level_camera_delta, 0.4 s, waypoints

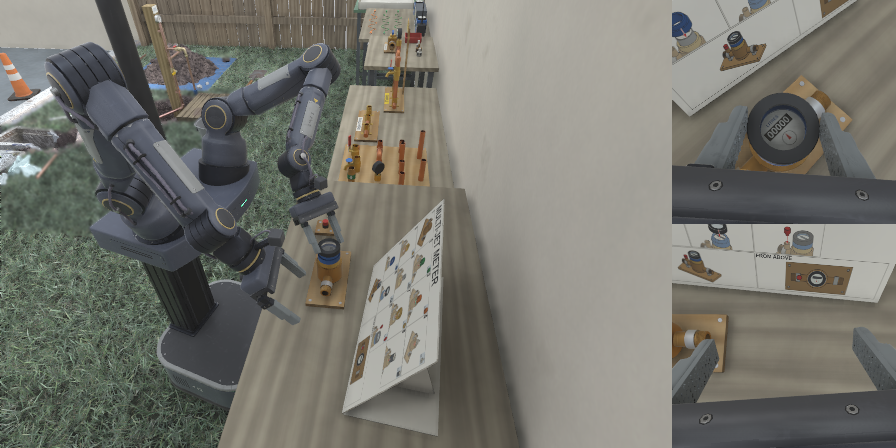R -89 636 514, 61 79 -2, -3 0 -100, 110. L -28 692 721, 37 73 -58, -84 0 -54, 58. Base. Camera 1673, -1 66 76, 100 1 0

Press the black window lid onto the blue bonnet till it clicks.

R500500499 L501511500500500500488 B500500500
